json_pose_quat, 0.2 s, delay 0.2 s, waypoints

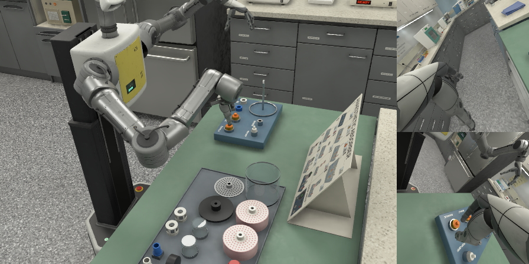R 537 -43 121, 12 12 -98, -48 87 5, 15, tips 15 29 135, 16 73 135, 7 47 80, -11 43 71. L 444 541 274, 0 -1 -100, -93 -36 1, 104, tips 9 10 133, 25 -112 135, 7 -113 135, -11 -113 131. Base. Camera 888 -1303 954, -29 77 -56, 95 31 -7
{"right": {"position": [0.537, -0.043, 0.121], "rotation": [0.075, -0.247, 0.965, 0.045], "gripper": 0.015, "thumb": [0.015, 0.029, 0.135], "index": [0.016, 0.073, 0.135], "middle": [0.007, 0.047, 0.080], "ring": [-0.011, 0.043, 0.071]}, "left": {"position": [0.444, 0.541, 0.274], "rotation": [0.004, 0.825, -0.565, 0.000], "gripper": 0.104, "thumb": [0.009, 0.010, 0.133], "index": [0.025, -0.112, 0.135], "middle": [0.007, -0.113, 0.135], "ring": [-0.011, -0.113, 0.131]}, "base": [0.000, 0.000, 0.000]}

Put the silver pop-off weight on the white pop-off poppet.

{"right": {"position": [0.553, -0.146, 0.122], "rotation": [0.077, -0.155, 0.985, 0.031], "index": [0.017, 0.072, 0.136], "middle": [0.007, 0.047, 0.081]}, "left": {"position": [0.443, 0.540, 0.274], "rotation": [0.003, 0.825, -0.565, -0.001]}}
